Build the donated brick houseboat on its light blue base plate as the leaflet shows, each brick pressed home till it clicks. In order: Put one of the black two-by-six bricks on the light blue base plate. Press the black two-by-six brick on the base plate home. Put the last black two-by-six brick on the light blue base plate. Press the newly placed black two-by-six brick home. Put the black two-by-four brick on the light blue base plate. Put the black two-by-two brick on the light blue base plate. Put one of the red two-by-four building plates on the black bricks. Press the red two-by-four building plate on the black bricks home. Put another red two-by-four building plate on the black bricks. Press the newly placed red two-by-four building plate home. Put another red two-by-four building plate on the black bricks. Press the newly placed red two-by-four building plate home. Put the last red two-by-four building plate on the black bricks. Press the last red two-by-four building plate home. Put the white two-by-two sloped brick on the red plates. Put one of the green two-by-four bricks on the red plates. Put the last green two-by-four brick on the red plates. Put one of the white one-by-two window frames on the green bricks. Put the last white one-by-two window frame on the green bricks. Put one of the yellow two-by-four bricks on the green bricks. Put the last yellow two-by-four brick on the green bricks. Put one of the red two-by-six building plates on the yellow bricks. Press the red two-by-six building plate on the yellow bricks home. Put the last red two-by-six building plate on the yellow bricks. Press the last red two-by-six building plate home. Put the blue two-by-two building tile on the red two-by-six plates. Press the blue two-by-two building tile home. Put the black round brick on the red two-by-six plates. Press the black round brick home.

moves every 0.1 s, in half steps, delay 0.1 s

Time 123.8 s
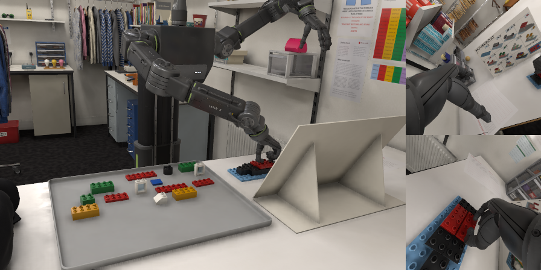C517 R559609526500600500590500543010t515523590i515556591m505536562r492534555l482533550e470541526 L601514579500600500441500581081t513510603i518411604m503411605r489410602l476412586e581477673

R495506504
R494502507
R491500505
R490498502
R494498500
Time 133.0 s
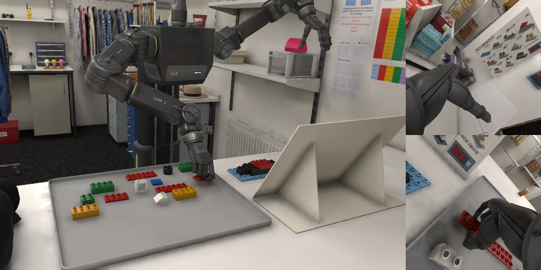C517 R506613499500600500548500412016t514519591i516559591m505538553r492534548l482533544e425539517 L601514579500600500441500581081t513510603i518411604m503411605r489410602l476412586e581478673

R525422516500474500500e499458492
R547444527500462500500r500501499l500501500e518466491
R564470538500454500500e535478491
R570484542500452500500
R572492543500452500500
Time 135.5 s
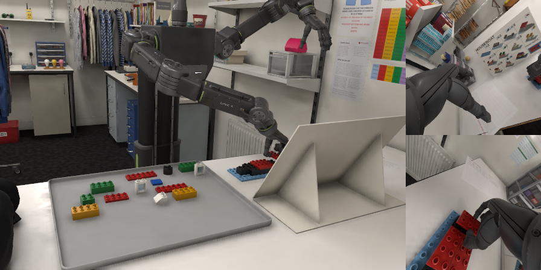C517 R568607536500600500590500543016t514519591i516559591m505538552r491535547l482535543e477542530 L601514579500600500441500581081t513510603i518411604m503411605r489410602l476412586e581478673

Rt503517493r500501499
R496498501
hold
hold
hold
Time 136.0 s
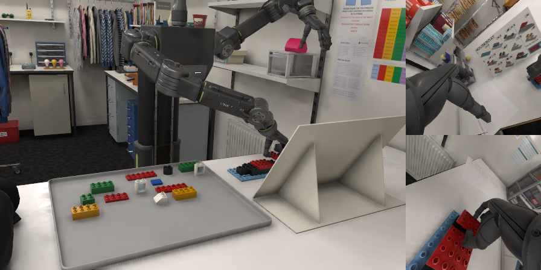C517 R568607536500600500590500543016t516519591i516559591m505538552r492536547l482535543e477542530 L601514579500600500441500581081t513510603i518411604m503411605r489410602l476412586e581478673

hold
hold
Re505496502
R494498500
hold
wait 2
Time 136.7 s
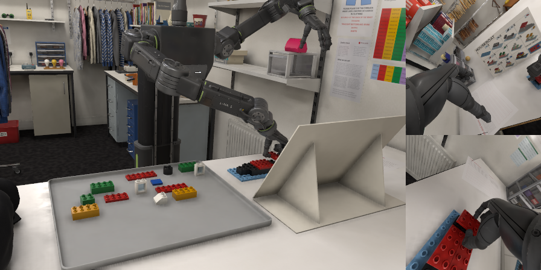C517 R568607536500600500590500543016t516519591i516559591m505538552r492536547l482535543e477541530 L601514579500600500441500581081t513510603i518411604m503411605r489410602l476412586e581477673

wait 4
R501502502495500510500
R505508502491498521500
R508514503488498526500
R506518504490498523500
R501516504493498515500
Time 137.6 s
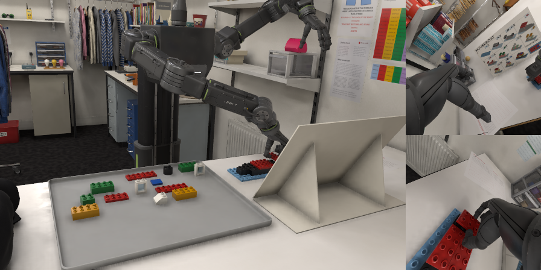C517 R568609536491600496590510544016t516519591i516559591m505538552r492536547l482535543e482540533 L601514579500600500441500581081t513510603i518411604m503411605r489410602l476412586e581477673

R498512501
R496506500e507514512
Rt501513496i501488495
Rt500504499i500496499
Rt500499500i500501500
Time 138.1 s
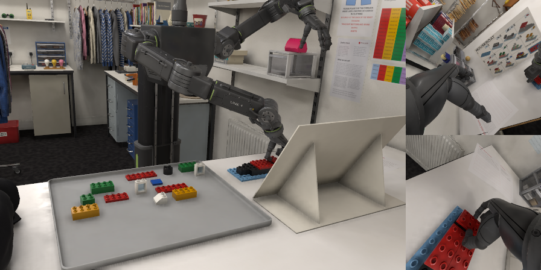C517 R569611536484599493588517544017t516519591i516559591m505538552r492536547l482535543e486542537 L601514579500600500441500581081t513510603i518411604m503411605r489410602l476412586e581477673

Rt500498500
Rt500498500i500502500
Rt500497500i500503500
Rt499496500i499505500m500499504r500499503l500500501
Rt498497500i498504500m500498506l500498504
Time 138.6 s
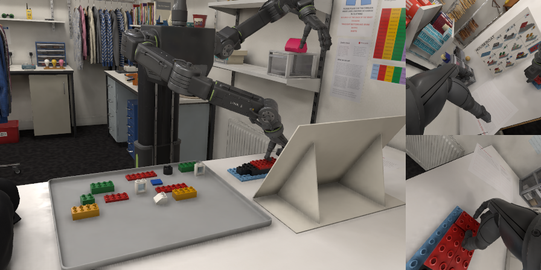C517 R569611536484599493588517544020t516517591i516561591m505538552r492536547l482535543e486542537 L601514579500600500441500581081t513510603i518411604m503411605r489410602l476412586e581477673

Rm500498506r500498506
Rm500500505r500500504l500499502
Rm500500504r500500502l501500501
Rr500500502l501500501
Rr500499503
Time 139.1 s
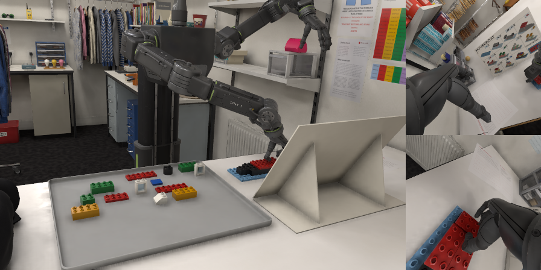C517 R569611536485599493588517544024t514514591i514565591m505536561r492534553l482533547e486542537 L601514579500600500441500581081t513510603i518411604m503411605r489410602l476412586e581477673

Rl500500501
Rl500500501
Rl500500502
R496498501499500498500
R494492502503500490500
R494484500508500482500
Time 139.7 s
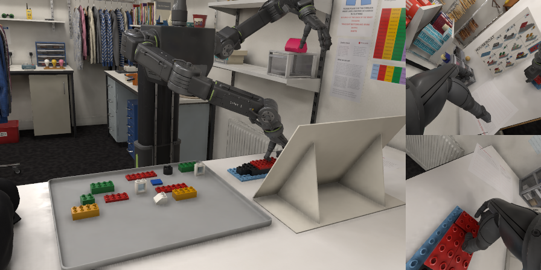C517 R569611536485599493588517544024t514514591i514565591m505536562r492533556l482533550e486542537 L601514579500600500441500581081t513510603i518411604m503411605r489410602l476412586e581477673

R489480500510500477500
R489482500512500476500t500503499i500497500
R490488502509500484500t500505499i500495500
R493494503505506492500i500495500
R495498504501534497500i500495500
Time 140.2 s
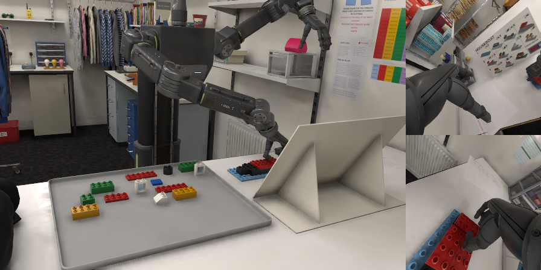C517 R568608536499600499590501544019t514517590i514561591m505536562r492533556l482533550e478544531 L601514579500600500441500581081t513510603i518411604m503411605r489410602l476412586e581477673

R494500502500568500500i500496500
R493500503500594500500t500502500e481476479
R493498505499606498500t501503500i500498500e488498492
R497496503501614497500t501504500
R500494500499624496500t500501500i500497499
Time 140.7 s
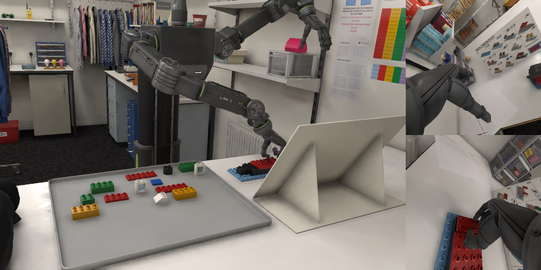C517 R567609536498600500600502492013t514521590i514556591m505536562r492533556l482533550e474540528 L601514579500600500441500581081t513510603i518411604m503411605r489410602l476412586e581477673

R502496499499632496500t500505499i501493498m500500498r500500498l500500498
R500498500497636499500t499500500i500499500m500501501r500501500l501500500e561522554
R498498501497626499500t500500501i499503501l500500501
R496496501496588500500i499504501r500500501
hold
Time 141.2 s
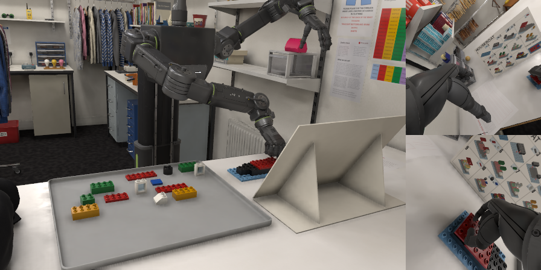C517 R568608536500600501554501416010t514523590i515555591m505537562r492534555l482533550e482545535 L602514579500600500441500581081t513510603i518411604m503411605r489410602l476412586e581477673

R494498502498516501500
hold
hold
hold
hold
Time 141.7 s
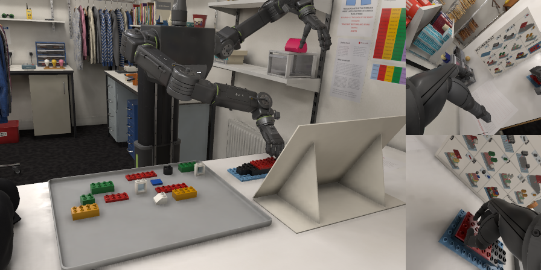C517 R568608536500600500543500410011t514523591i514556591m505537563r492534556l482533550e485546539 L601514579500600500441500581081t513510603i518411604m503411605r489410602l476412586e581477673

hold
hold
hold
hold
hold
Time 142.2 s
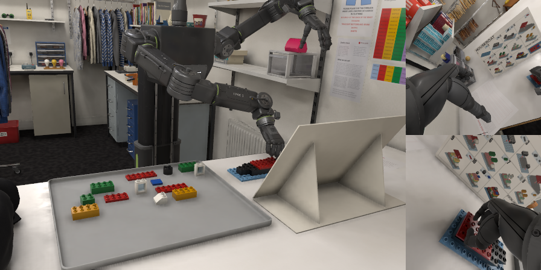C517 R568608536500600500543500410011t514523591i514556591m505537563r492534556l482533550e485546539 L601514579500600500441500581081t513510603i518411604m503411605r489410602l476412586e581477673

hold
R497504499500496500500
R499510498500494500500
R497514499501494502500
R497512499
R494506500500502500500
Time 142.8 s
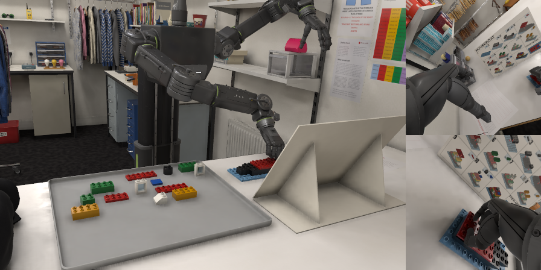C517 R568610536499600500545500411011t514523591i514556591m505537563r492534556l482533550e485547539 L601514579500600500441500581081t513510603i518411604m503411605r489410602l476412586e581477673

R491502499499506498500
R488500502
R489500506
R494498502
R499498496
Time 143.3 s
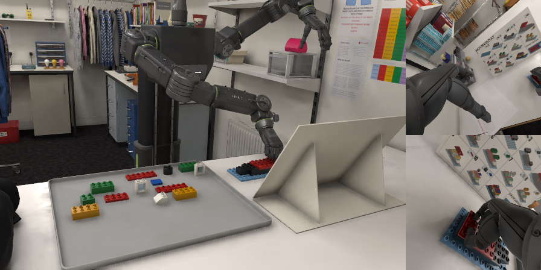C517 R567611536500600500543500410011t514523591i514556591m505537563r492534556l482533550e485548539 L601514579500600500441500581081t513510603i518411604m503411605r489410602l476412586e581477673

R501498491
R501500491
R500508496
R499516503
R497522503
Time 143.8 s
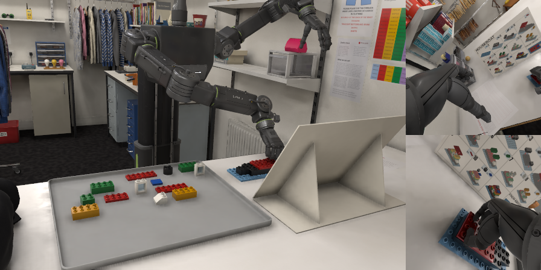C517 R568611535500600500543500410011t514523591i514555591m505537563r492534556l482533550e485548539 L601514579500600500441500581081t513510603i518411604m503411605r489410602l476412586e581477673

R497528503
R497528503i500501501
R496526501i500501502
R498528501t501499501
R498530501t501498502
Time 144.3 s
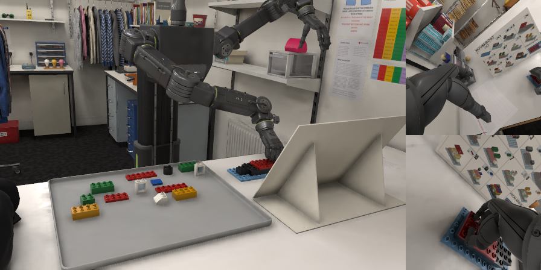C517 R567612536500600500543500410010t514524589i514556591m505537563r492534556l482533550e485549540 L601513579500600500441500581081t513510603i518411604m503411605r489410602l476412586e581477673

hold
R497530499501500502500i500500502
Rt502497503
Ri500500503
hold
Rt502496504
R498530501
R498528501
R496514501
R496500501t502494504i499503503
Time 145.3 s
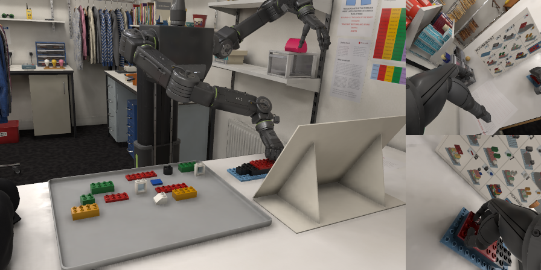C517 R568612535500600500543500410010t514524589i515555591m505537563r492534556l482533550e486549540 L600513580500600500441500581081t513510603i518411604m503411605r489410602l476412586e581477673

R498488501t502493504i499504503
R496478500t501493502i499505502
R486464497t501488501i499512501e492472479
R470452490t500488500i499512499e482454464
R441454473t498497498i499505498e460448445
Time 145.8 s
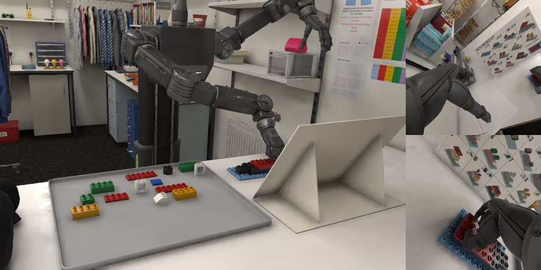C517 R568609535499600500543501410021t515516593i514561594m505537563r492534556l482533550e485547538 L602514579500600500441500581081t513510603i518411604m503411605r489410602l476412586e581477673

R415466457t498502498i500500498e432458434
R390482441t498504498i500498499e406472429
R379492435e391480432
R372498433i500499500e381484440
R370498434e378484450
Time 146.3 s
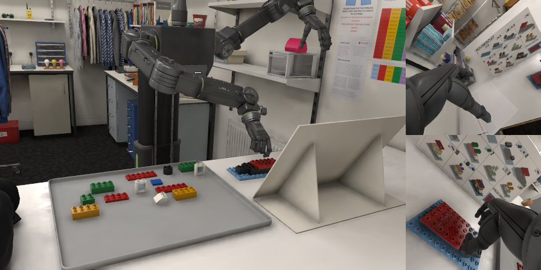C517 R551603526500600500543500410025t513513591i513565592m505537563r492534556l482533550e470539525 L601514579500600500441500581081t513510603i518411604m503411605r489410602l476412586e581477673

R370498434500502500500e375484460
R370498434e373484469
R371500431e372482478
R371500431e374482488
R372500433e373480497
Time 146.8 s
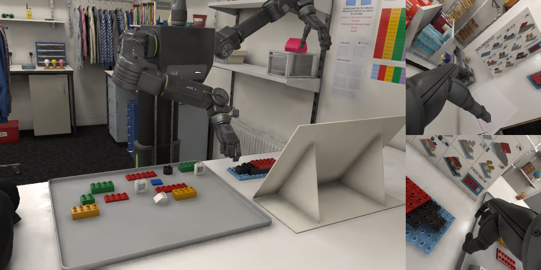C517 R524603512501600500542499409025t513514590i513565592m505537563r492534556l482533550e443535516 L601514579500600500441500581081t513510603i518411604m503411605r489410602l476412586e581477673

R372500433501502502500e376480507
R373500435e384480514
R373500435e384480523
R373498435e389478529
R373500435e396482535
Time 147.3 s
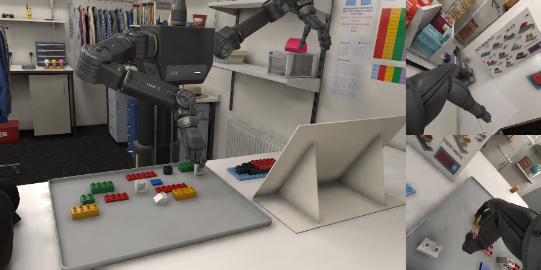C517 R498603497500600500542500409025t513514590i513565592m505537563r492534556l482533550e416531517 L601514579500600500441500581081t513510603i518411604m503411605r489410602l476412586e581477673

R373500435e404478539
R374500434
R374498434
R374500434500502500500
R378502437
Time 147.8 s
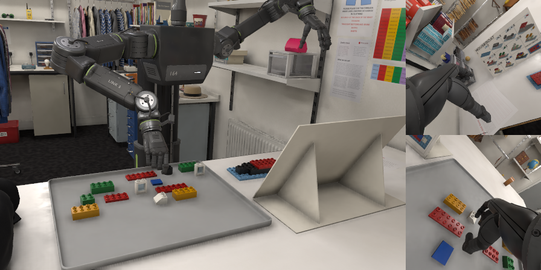C517 R471603483500600500542500409025t513514590i513565592m505537563r492534556l482533550e395527526 L601513579500600500441500581081t513510603i518411604m503411605r489410602l476412586e581477673

R385508441
R404518451
R426528462
R452534475
R472532487
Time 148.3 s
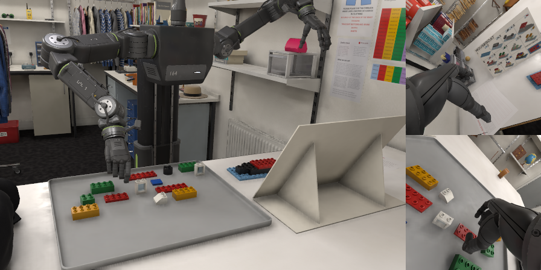C517 R448606470500600500541500409025t513514590i513565592m505537563r492534556l482533550e386526532 L601513579500600500441500581081t513510603i518411604m503411605r489410602l476412586e581477673

R489522498
R496510501
hold
hold
hold
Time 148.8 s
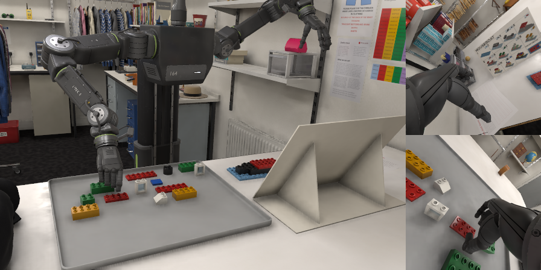C517 R445610468500600500541500409025t513514590i513565592m505537563r492534556l482533550e386527532 L601514579500600500441500581081t513510603i518411604m503411605r489410602l476412586e581477673

hold
hold
hold
R503498503
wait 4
R504504494
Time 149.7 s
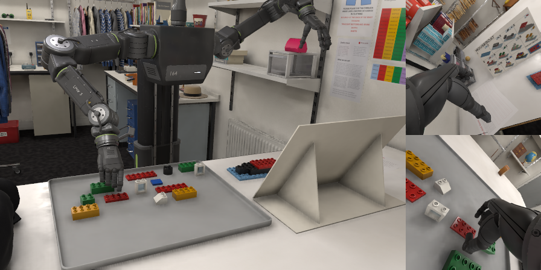C517 R445610468500600500541500409025t513514590i513565592m505537563r492534556l482533550e387527532 L601514579500600500441500581081t513510603i518411604m503411605r489410602l476412586e581477673

R509508484
R512516474
R513522472500502500500
R509526479e534508476
R505528490
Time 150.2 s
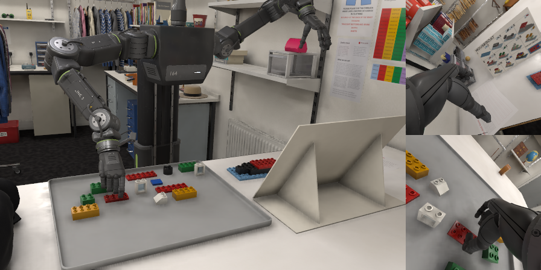C517 R448613464500600501541500409025t513514590i513565592m505537563r492534556l482533550e391528529 L601514579500600500441500581081t513510603i518411604m503411605r489410602l476412586e581477673

R499522498
R501518502
R500510500
R502504495
R503502492
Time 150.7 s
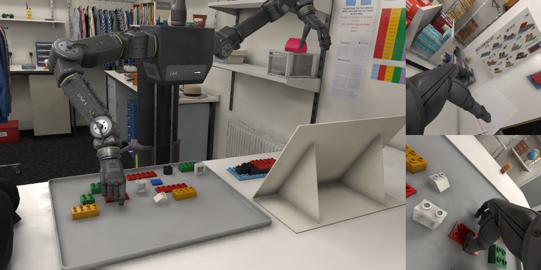C517 R448617463500600500540500408025t513514590i513565592m505537563r492534556l482533550e394530527 L601513579500600500441500581081t513510603i518411604m503411605r489410602l476412586e581477673

R505502490t501501501
R505502490
R503500492t501501500
R500492496
R500482500t501502500
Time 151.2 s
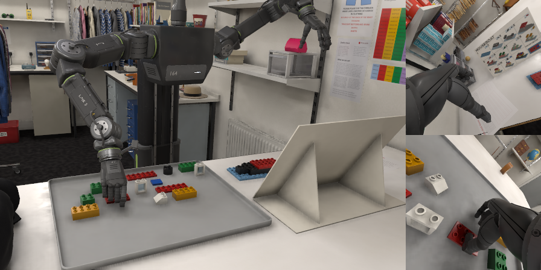C517 R449617461500600501540501408025t513513591i513565592m505537563r492534556l482533550e396530526 L601514579500600500441500581081t513510603i518411604m503411605r489410602l476412586e581477673

R494470511
R488464524t500501500
R485466534t499499500
R486472535
R488482526t500499500
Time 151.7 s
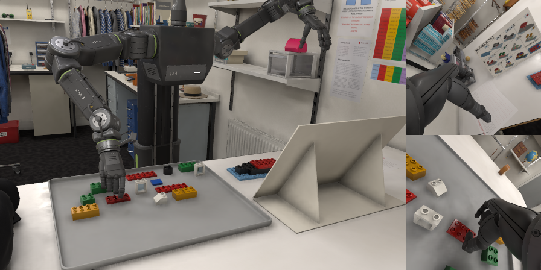C517 R447612464500600500540500408024t513514591i513565592m505537563r492534556l482533550e391528528 L601513579500600500441500581081t513510603i518411604m503411605r489410602l476412586e581477673

hold
hold
hold
hold
hold
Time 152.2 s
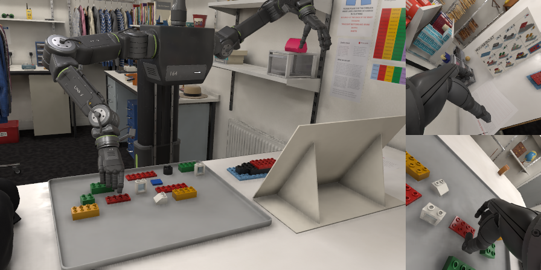C517 R446610466500600500540500408025t513514591i513565592m505537563r492534556l482533550e388527530 L601514579500600500441500581081t513510603i518411604m503411605r489410602l476412586e581477673

R500498504
hold
R500506504500498500500
R500520506500496500500
R500534506500494500500
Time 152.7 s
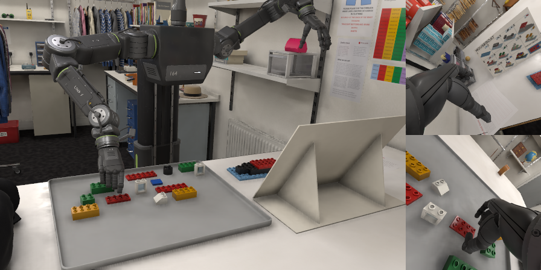C517 R446611467500600500541500409025t513514591i513565592m505537563r492534556l482533550e388527530 L601514579500600500441500581081t513510603i518411604m503411605r489410602l476412586e581477673

R500542506
R500540504
R499532503
R501520502
R501510502
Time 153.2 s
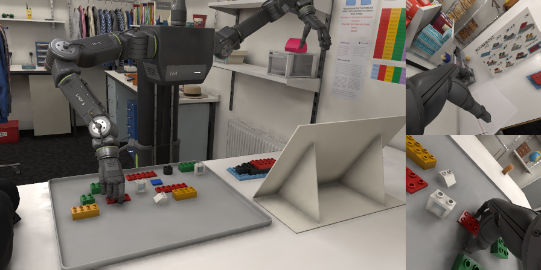C517 R446619467500600500543500410024t513514591i513565591m505537563r492534556l482533550e391530529 L601514579500600500441500581081t513510603i518411604m503411605r489410602l476412586e581477673

hold
R500504504500500500500
Rt500504500i500496501
R499504503
Ri501496501
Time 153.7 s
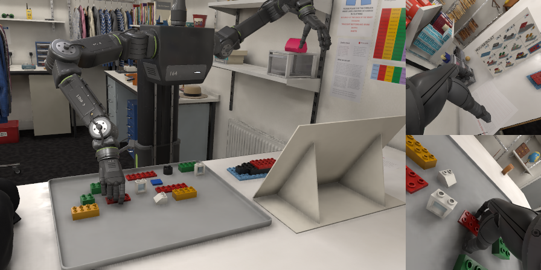C517 R447619467501600500543500410022t513516590i514563591m505537563r492534556l482533550e391530528 L601514579500600500441500581081t513510603i518411604m503411605r489410602l476412586e581477673

Rt500502500i500496501
Ri500496501
Rt501502500i501496501
Rt501504499i501496499m500499499r500500499l500500499
Rt501511497i502490496m500500497r500500497l501500498
Rt501516495i502485494
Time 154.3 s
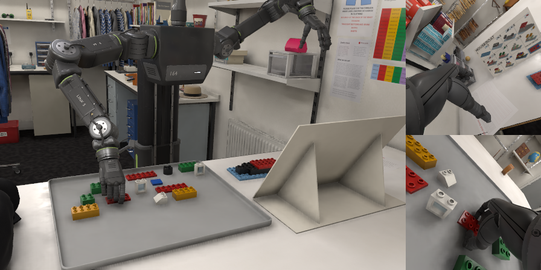C517 R447619467500600500543500410017t514519590i515559590m505537562r492534555l482533550e392530528 L601514579500600500441500581081t513510603i518411604m503411605r489410602l476412586e581477673

Ri502486494m500500497l501500498
Rt502517495i503484494m500500497r500500498l501500498
Rt502517494r500500498
Rm500500497r500500498l500500498
hold
